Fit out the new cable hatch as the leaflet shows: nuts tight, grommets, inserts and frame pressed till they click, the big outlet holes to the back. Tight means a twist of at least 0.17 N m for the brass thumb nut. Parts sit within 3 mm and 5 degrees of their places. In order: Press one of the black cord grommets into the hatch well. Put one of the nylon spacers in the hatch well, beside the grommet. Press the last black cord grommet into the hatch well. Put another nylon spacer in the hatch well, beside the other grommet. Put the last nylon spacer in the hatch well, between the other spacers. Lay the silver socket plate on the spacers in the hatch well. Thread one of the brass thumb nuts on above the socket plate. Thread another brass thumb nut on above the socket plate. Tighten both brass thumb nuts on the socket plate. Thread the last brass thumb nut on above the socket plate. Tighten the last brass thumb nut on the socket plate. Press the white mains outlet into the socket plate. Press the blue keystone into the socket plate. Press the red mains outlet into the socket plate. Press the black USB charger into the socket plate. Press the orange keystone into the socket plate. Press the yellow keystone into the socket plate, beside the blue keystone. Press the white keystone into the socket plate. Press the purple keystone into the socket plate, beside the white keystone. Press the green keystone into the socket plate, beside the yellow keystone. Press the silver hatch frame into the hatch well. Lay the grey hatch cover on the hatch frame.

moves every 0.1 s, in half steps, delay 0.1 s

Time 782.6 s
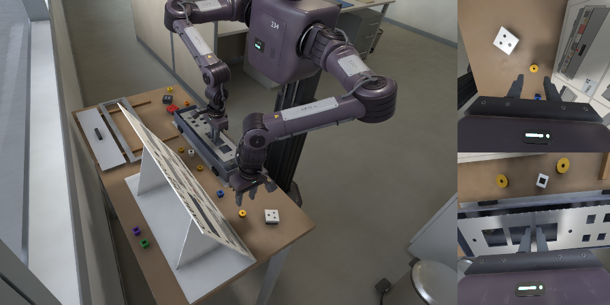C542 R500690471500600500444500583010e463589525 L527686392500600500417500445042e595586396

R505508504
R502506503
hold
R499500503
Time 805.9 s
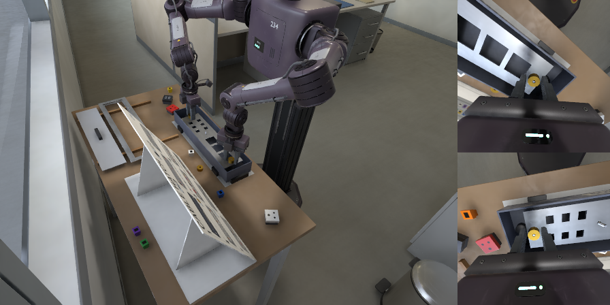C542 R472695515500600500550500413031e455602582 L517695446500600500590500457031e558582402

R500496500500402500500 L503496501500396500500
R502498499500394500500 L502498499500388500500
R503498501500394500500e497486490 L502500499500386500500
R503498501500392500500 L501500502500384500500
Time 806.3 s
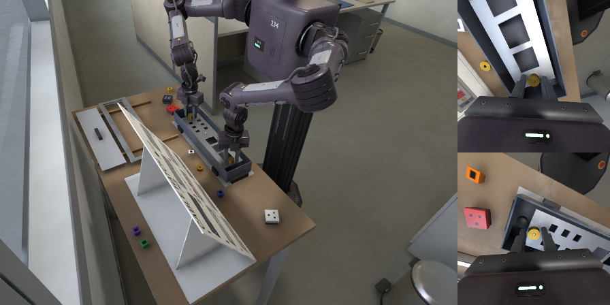C542 R472694515500600500592500462031e454600581 L517694446500600500597500524031e561586401

R501500502500392500500 L503498501500384500500e510520497
R501500502500392500500 L503498501500386500500
R501498502500392500500e497484488 L501500502500386500500
R503498501500392500500 L500500500498386501500
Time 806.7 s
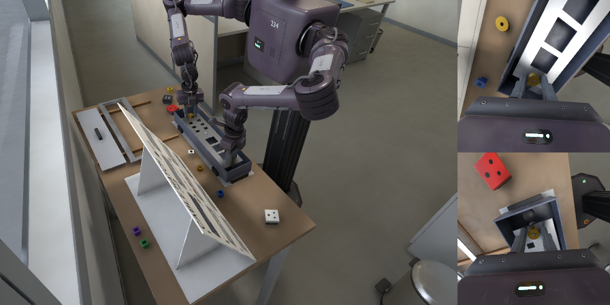C542 R471694515500600500591500542031e454597580 L517694446500600500543499590031e563590400

R502498499500392500500 L501500502498386501500e503512498
R503500501501392502500 L504500502500386500500
R501500502500394500500 L503498501500386500500
R501500502500394500500e498486492 L503498501500386500500
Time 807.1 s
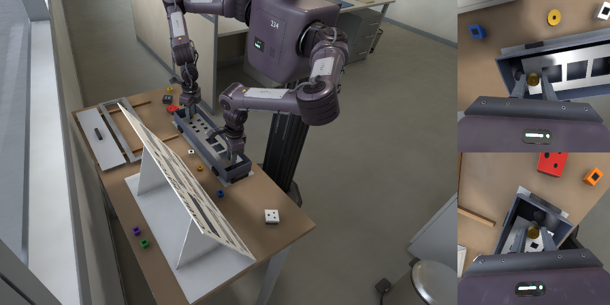C542 R472694515499600500530500595031e453594578 L517694446500600500458500591031e565594400

R501498502500392500500 L503500501500386500500
R503498501500392500500 L501500502500386500500
R502498499500392500500e496482486 L500500500500386500500e501512502
R501500502500392500500 L500498500500386500500e498502501
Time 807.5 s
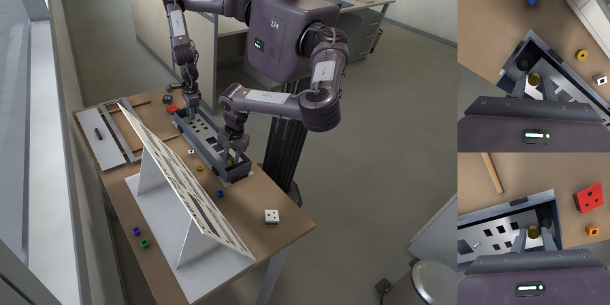C542 R472694515499600500451500587031e453591577 L517694446500600500403500526031e567598399

R501498502500392500500 L503498501500386500500e494492501
R503498501500394500500 L503500501500386500500
R503498501500394500500 L501500502500386500500
R501500502502392499500e499496494 L501498502500386500500e494496501
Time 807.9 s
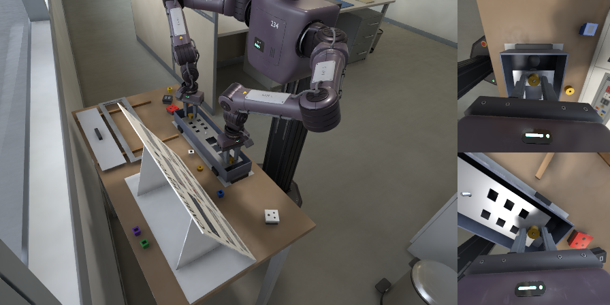C542 R472694515499600500403499523031e452586575 L517694446500600500418500443031e567599399

R503500501502392499500 L503498501500412500500
R503500501500392500500 L501498502500458500500
R501498502500416500500e500504500
R501498502500462500500 Le496496500
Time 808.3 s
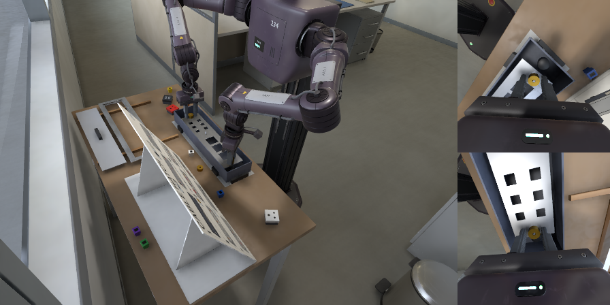C542 R472694515499600500417500444031e452585573 L517694446500600500467500406031e567599399

R501500502500492500500 L503500501500500500500
hold
hold
R503498501
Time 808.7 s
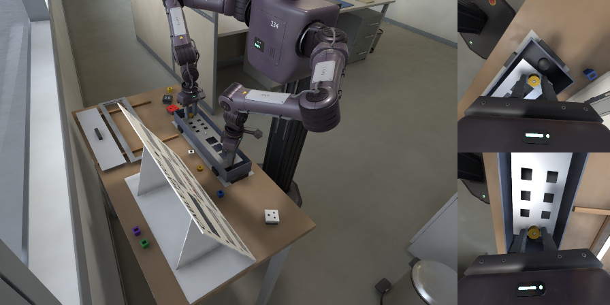C542 R472694515499600500428500431031e452586574 L517694446500600500467500406031e567598399

hold
R503498498
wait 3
R501498502500500500486 L503500501500500500486
hold
hold
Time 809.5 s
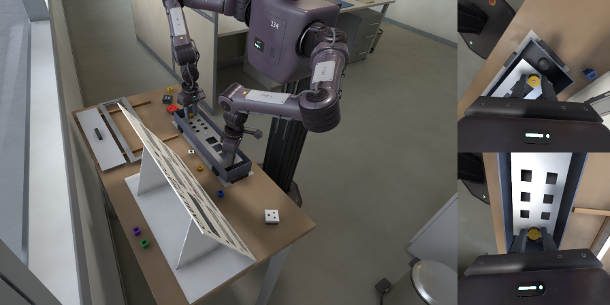C542 R472694514499600500428500431031e452586574 L517694446500600500467500406031e567598399

R503500501
L501498502
hold
R503500501500524500500 L501498502500526500500
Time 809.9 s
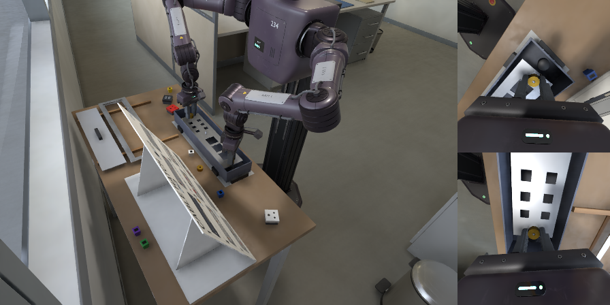C542 R472694514499600500428500431024e452586574 L517694446500600500467500406023e567598399

R503502501500568500500 L501500502500572500500
R504502502498598501500 L501500502500604500500e491486501
R504502502498606501500 L501500502500612500500
R504502502500608500500 L501500502500614500500e489484502
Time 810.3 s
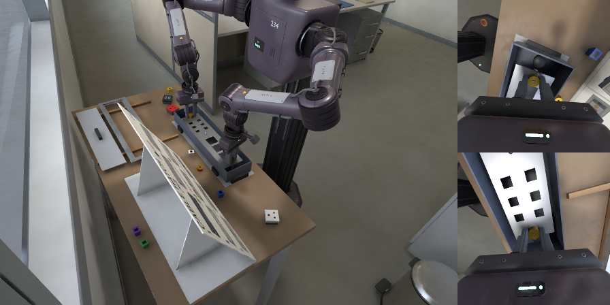C542 R472694514499600500405499468024e452588575 L517694446500600500428500431023e566597399

R504502502500610500500 L503500501500614500500
R504502502498608501500e501514506 L503500501500614500500e488482503
R504502502498608501500 L503500501500614500500
R505502501500610500500 L503500501500614500500e489482502
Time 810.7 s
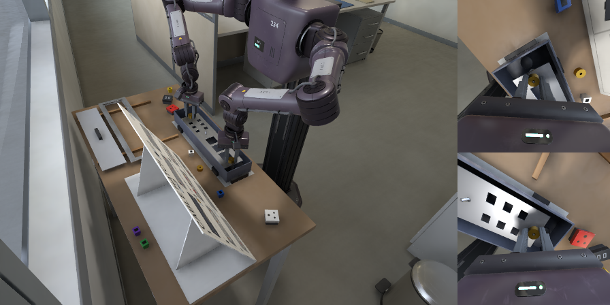C542 R471694514499600500412499548024e453591577 L517694446500600500401500511023e564593400

R505502501499610498500 L504500502500614500500
R505502501499608498500 L504500502500612500500e487480506
R503502501500608500500 L504500502500614500500
R503502501500608500500 L504500502500614500500
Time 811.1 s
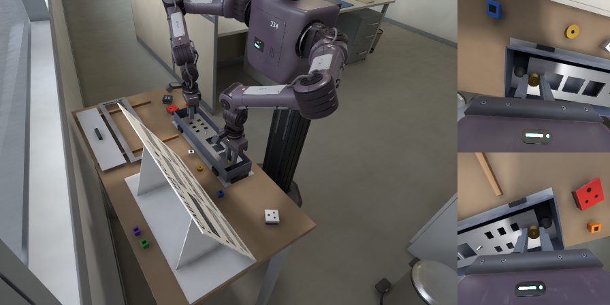C542 R472694514499600500475500597023e453595579 L517694446500600500444500583023e562588400

R503502501500610500500e501512502 L503500501500614500500e485476507
R503502501500610500500 L503500501500614500500e487488506
R503502501498608501500 L503500501500614500500
R504502500498608501500 L503500501500614500500e497498502
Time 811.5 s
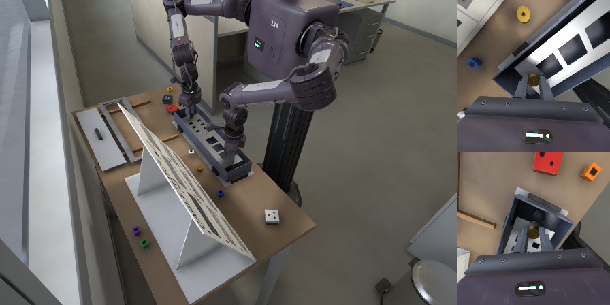C542 R472694514500600500563500578023e454598580 L517694446500600500538500593023e560584401

R504502500500608500500 L504500500500614500500e502512499
R504502500500608500500 L504500500500614500500
R504502500500608500500e497496495 L503500501500614500500e500504500
R505502501500610500500 L503500501500614500500
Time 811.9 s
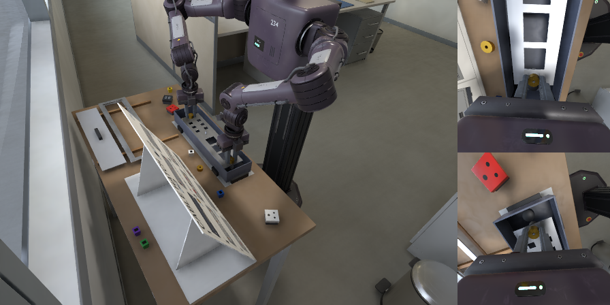C542 R472694514499600500599501517023e454600581 L517694446500600500591500540023e560584401

R505502501500608500500e500506500 L503500501500614500500
R505502501498608501500 L503500501500588500500
R505502501498608501500 L503500501500540500500
R505502501500584500500 L502500499500510500500
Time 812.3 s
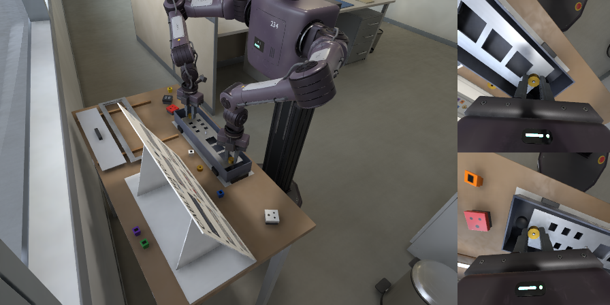C542 R472694514499600500579501439023e454601581 L517694446500600500593500463023e559582402

R505502501500540500500
hold
hold
R505502501499500498510 L502500499500500500510
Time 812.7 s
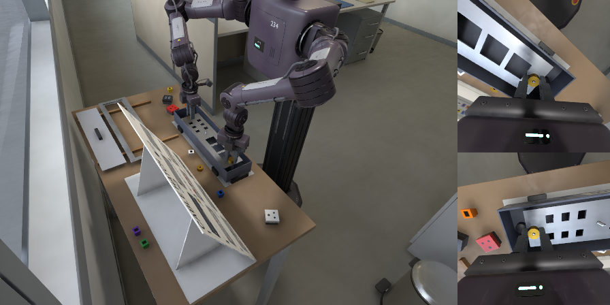C542 R472694514499600500550500414023e455603582 L517694446500600500591500459023e559582402

R505502501499500498509 L502500499500500500509
R505502501502498499500
L503500501
R502498499500492500500 L503500501500492500500
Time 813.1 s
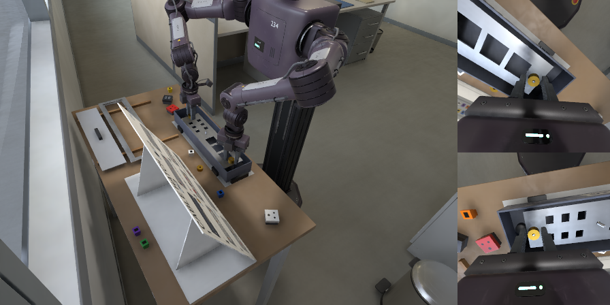C542 R472695515500600500551500414033e455603582 L517695446500600500591500459033e559582402

R500496500500454500500e497490495 L501498502500454500500
R501496502500414500500 L501496502500416500500
R503498501500396500500e496484493 L503498501500398500500
R502498499500392500500 L503500501500394500500
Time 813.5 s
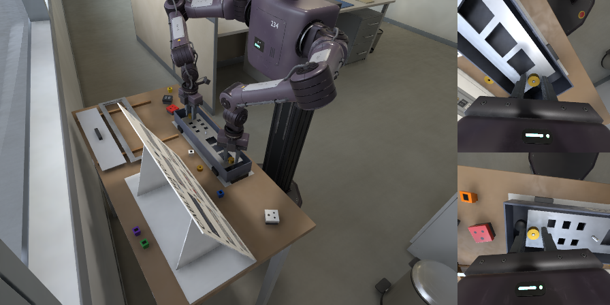C542 R472694514500600500577501436032e454601581 L517694446500600500600500491032e560584401

R500498500500390500500 L503500501500394500500
R501500502500390500500 L502500499500394500500
R501500502500392500500e497484490 L501498502500396500500
R503498501500392500500 L501498502500396500500
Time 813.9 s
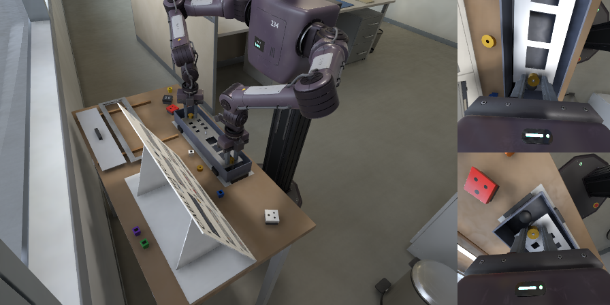C542 R472694514499600500599501514032e454599581 L517694446500600500575500566032e563589400

R503498501500392500500 L501498502498394501500
R501498502500392500500 L503500501500394500500e504514500
R501498502500392500500e497482488 L503500501500396500500
R501500502500392500500 L500498500500396500500
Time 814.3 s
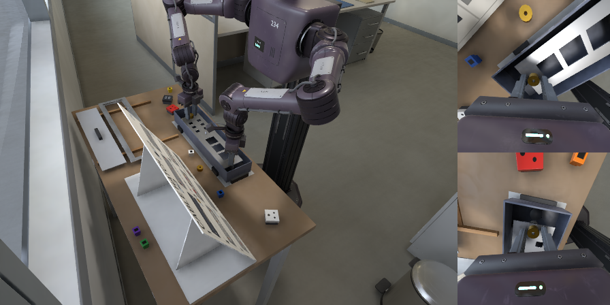C542 R472694514500600500556500583032e453596579 L517694446500600500504500600032e565593400

R502500499500392500500 L501500502500394500500
R503498501501390502500 L503500501500394500500
R501498502501390502500e496480486 L503498501500396500500
R501498502500392500500 L501498502500394500500
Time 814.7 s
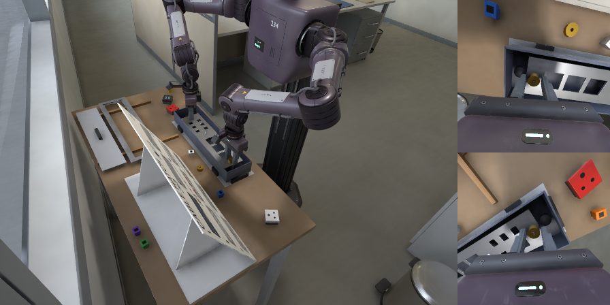C542 R472694514499600500477500597032e453592577 L517694446500600500430500572032e567597399

R500498500500392500500 L503500501499394498500e498508501
R503500501502392499500 L501500502500396500500
R503500501502392499500 L501498502500396500500e498502501
R501498502500392500500 L503500501500394500500e494496501
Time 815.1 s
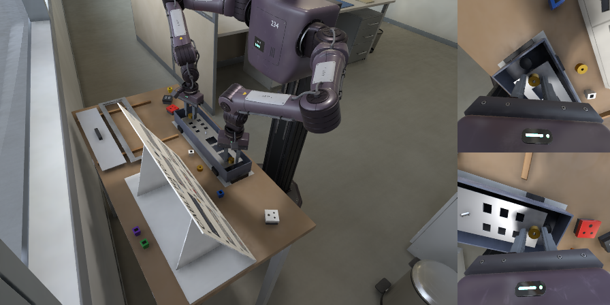C542 R472694514499600500412499548032e452588575 L517694446500600500400500500032e568599399

R501498502500392500500 L501498502500394500500
R501498502500392500500e500496496 L501498502500396500500e500504500
R503498501499392498500 L503500501500396500500e494492501
R503500501502400499500 L501500502500402500500
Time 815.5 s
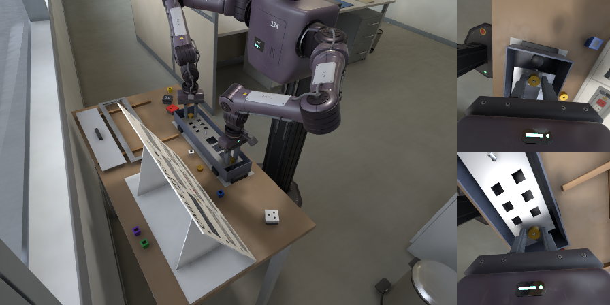C542 R472694514499600500409499458032e452585574 L517694446500600500439500421032e567599399

R501500502500436500500 L501498502500438500500
R500498500500478500500
hold
hold
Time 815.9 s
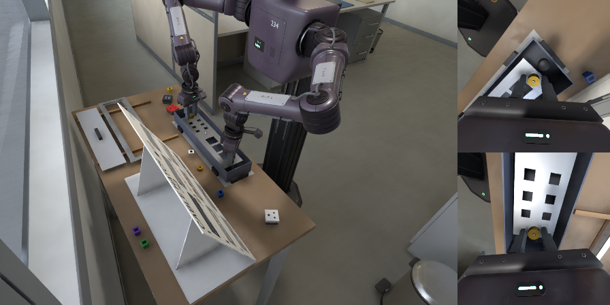C542 R472694514500600500432500427032e452584573 L517694446500600500472500404032e568600399

L503500501500500500500
hold
hold
R501500502
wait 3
R503500501500500500486 L501498502500500500486
hold
hold
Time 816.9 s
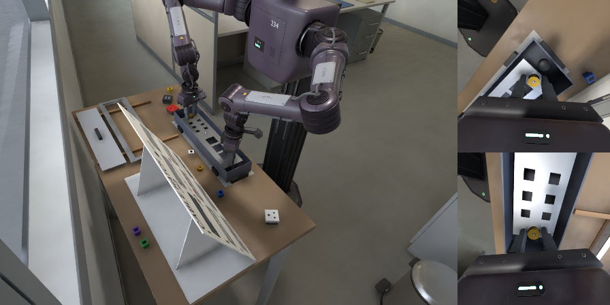C542 R472694514500600500431500427032e452584573 L517694446500600500472500404032e568600399

R501498502
hold
hold
R501498502500500500493
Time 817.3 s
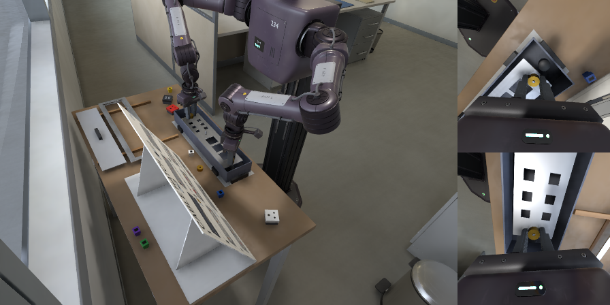C542 R472695514500600500431500427024e452584573 L517694446500600500472500404024e568600399

R501498502500500500504 L503498501500500500494
R501498502500524500500 L503500501500526500500
R501500502500568500500 L503500501500572500500e491486501
R501500502500600500500 L501500502500604500500
R501500502498608501500 L501500502500614500500
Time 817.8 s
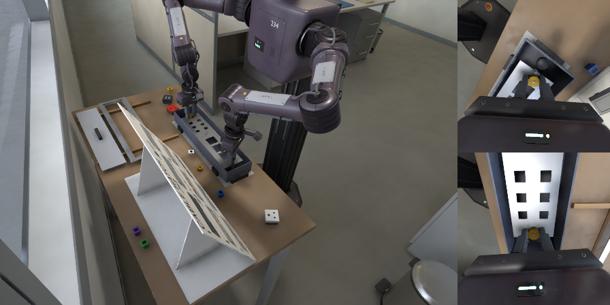C542 R472695514500600500411500455024e452587574 L517694446500600500440500420023e567597399

R502500503498608501500 L501500502500616500500e489484502
R504500502500608500500 L501500502500616500500
R504500502500608500500 L501500502500614500500
R504500502500610500500 L504500502500614500500e489482502
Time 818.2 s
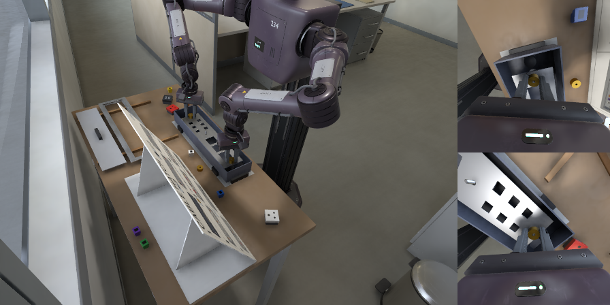C542 R472695514500600500403500525024e452590576 L517694446500600500401500485023e565595400

R504500502500610500500 L504500502500616500500
R504500502500608500500e501514502 L504500502500616500500e489480504
R504500502500608500500 L504500502500614500500
R505500501500608500500 L504500502500614500500
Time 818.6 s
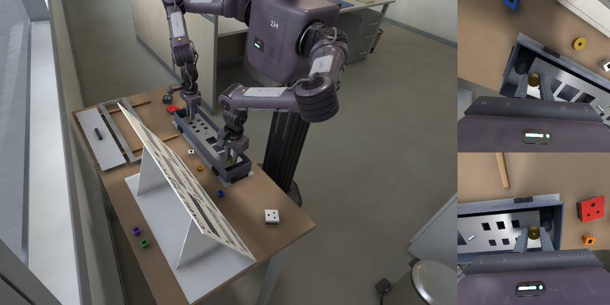C542 R471695514500600500454500589024e453594578 L517695446500600500425500567023e563590400

R505500501500608500500 L504500502500614500500e487480506
R505500501500608500500 L504500502500616500500
R504500500500608500500e501510497 L504500502500616500500
R504500500500608500500 L504500500500616500500e497496502
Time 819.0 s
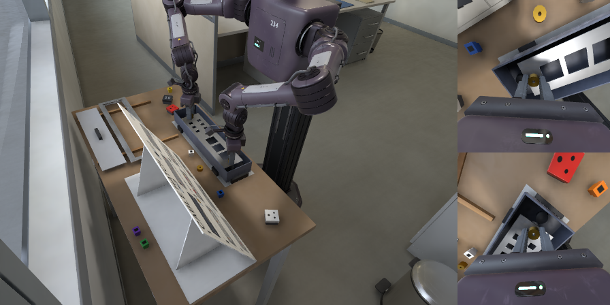C542 R471695515499600500534500594024e454597580 L517695446500600500503500600023e561586401

R504500500500608500500 L504502500500614500500
R504500500500608500500 L504502500500614500500e497502502
R504502500498610501500e503508501 L504502500500616500500
R504502500498610501500 L504502500500614500500e492494502
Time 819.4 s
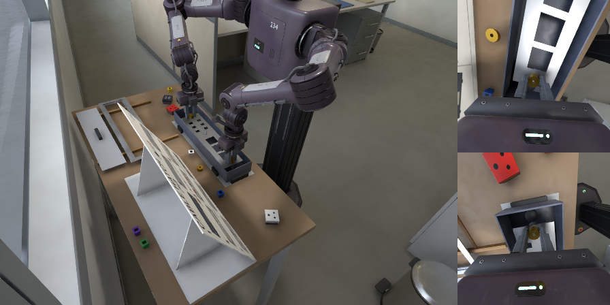C542 R472695515500600500593500538024e454600581 L517695446500600500579500561023e560585401

R504502500500608500500e500500496 L504502500500614500500
R504502500500608500500e498500492 L502502499500614500500
R502500499500608500500 L502502499500590500500
R502502499500608500500 L502502499500542500500
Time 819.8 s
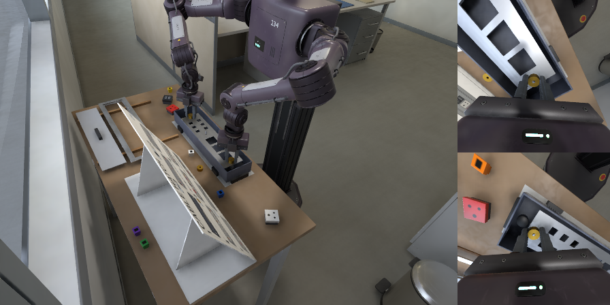C542 R472695515499600500585501447024e454600581 L517695446500600500595500470023e558581402

R502502499498584501500
R502500499498540501500 L502500499500500500500
hold
hold
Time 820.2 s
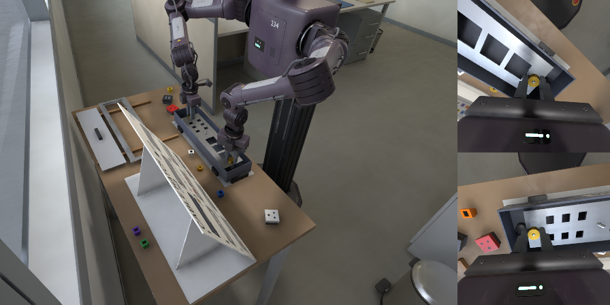C542 R472695515499600500551500414024e455602582 L517695446500600500592500460023e558581403

R503500501500498500510 L502500499500498500510
R503500501500498500507 L502500499500500500508
L502500499500500500500
R503500501500500500500
R502500499500492500500 L503500501500492500500
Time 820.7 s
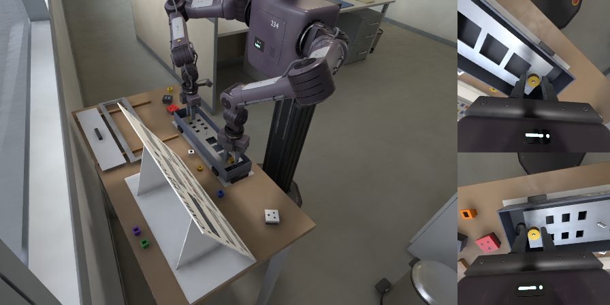C542 R472695515500600500551500414034e455602582 L517695446500600500592500460031e558581402

R501498502500454500500e497490495 L503498501500454500500
R501496502500412500500 L501498502500414500500
R502496499500392500500 L501498502500396500500e507518496
R502500499500390500500 L503498501500394500500
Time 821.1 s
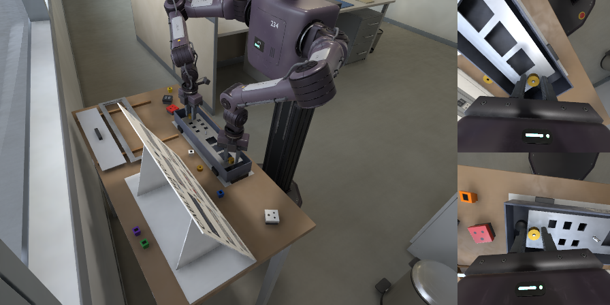C542 R472695515500600500577500437031e454601581 L517695446500600500600500493031e559583402

R500498500500390500500e497486490 L503498501500392500500
R503498501500390500500 L501498502500392500500
R503498501500390500500 L500500500500392500500
R501500502500390500500e497484488 L503500501500394500500
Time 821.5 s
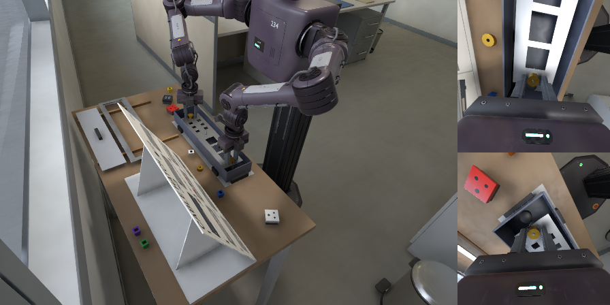C542 R472695514500600500597500526031e454598580 L517695446500600500565500576031e562589400

R500498500500388500500 L501500502500394500500
R503498501500388500500 L501500502500392500500e503516501
R503500501500390500500 L503498501500392500500
R501500502500390500500e497482488 L503498501500394500500
